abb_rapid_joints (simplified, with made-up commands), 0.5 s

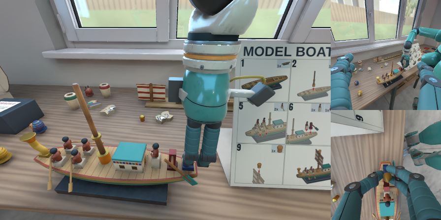R joints 94 57 -97 128 83 -66 -65, 316 -128 105, -4 2 -100, -91 41 5, 3, tips 0 -12 145, 12 9 147, -12 7 146. L joints 7 44 63 123 -52 90 -116, 279 354 432, 50 -86 -11, -86 -51 0, 126, tips 0 75 145, 12 -74 147, -12 -74 147. Torso joints 478. Base. Head -20 33. Camera 192 -30 292, 79 -29 -55, -34 -94 0
T_ROB_R: MoveAbsJ [94.3,57.0,-97.0,128.4,82.9,-66.2,-64.9], v10, fine, tool0;
T_ROB_R: g_MoveTo 2.7;
T_ROB_R: Set_thumb [0.0,-11.8,145.0];
T_ROB_R: Set_index [11.5,8.8,146.5];
T_ROB_R: Set_middle [-11.5,7.2,145.9];
T_ROB_L: MoveAbsJ [7.4,44.4,63.0,123.2,-51.6,90.3,-116.0], v10, fine, tool0;
T_ROB_L: g_MoveTo 126.1;
T_ROB_L: Set_thumb [0.0,75.1,145.4];
T_ROB_L: Set_index [11.5,-74.1,146.5];
T_ROB_L: Set_middle [-11.5,-74.1,146.5];
Set_torso [478.2];
Set_base [0.0,0.0,0.0];
Set_head [-20.0,33.0];

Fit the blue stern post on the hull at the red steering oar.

T_ROB_R: MoveAbsJ [93.3,58.9,-96.9,129.6,81.4,-64.3,-65.5], v20, fine, tool0;
T_ROB_R: g_MoveTo 0.0;
T_ROB_R: Set_thumb [0.0,-10.2,144.6];
T_ROB_R: Set_index [11.5,6.3,145.6];
T_ROB_R: Set_middle [-11.5,6.5,146.1];
T_ROB_L: MoveAbsJ [7.4,44.4,63.0,123.3,-51.6,90.3,-115.9], v10, fine, tool0;
Set_base [0.0,0.1,0.0];
